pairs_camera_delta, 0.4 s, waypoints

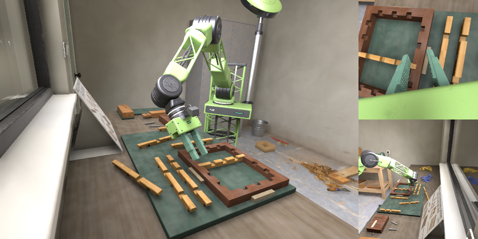R 68 118 583, 46 87 -17, -65 20 -74, 37. Base. Camera 365, 5 -96 -29

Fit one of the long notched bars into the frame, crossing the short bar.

position x=-47 y=+11 z=-26 rotation rx=-2.1 ry=+22.1 rz=+6.5 | base forward=+0 left=+0 turn_left=+0.0
